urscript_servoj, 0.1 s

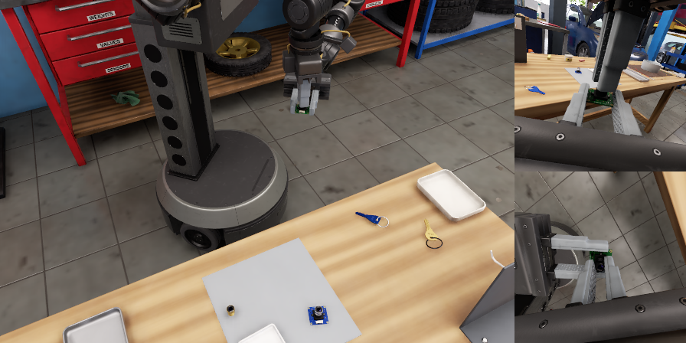R joints -43 137 46 129 -63 20 141, 420 -321 881, 0 0 -100, 44 -90 0, 13. L joints 65 -6 -101 91 16 -15 -116, 419 -318 853, 16 -99 0, -99 -16 0, 31. Torso joints 564. Camera 601 -1041 1393, -27 65 -71, 94 35 -4
servoj([-0.7435, 2.3911, 0.7973, 2.2466, -1.0992, 0.3534, 2.4684]) # right
rq_move(224) # right
servoj([1.1380, -0.0962, -1.7688, 1.5882, 0.2708, -0.2533, -2.0213]) # left
rq_move(182) # left
set_torso([0.564])

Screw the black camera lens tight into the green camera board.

servoj([-0.7501, 2.3844, 0.8138, 2.2454, -1.1156, 0.3564, 2.8967]) # right
rq_move(230) # right
servoj([1.1385, -0.0956, -1.7681, 1.5887, 0.2704, -0.2535, -2.0202]) # left
rq_move(195) # left
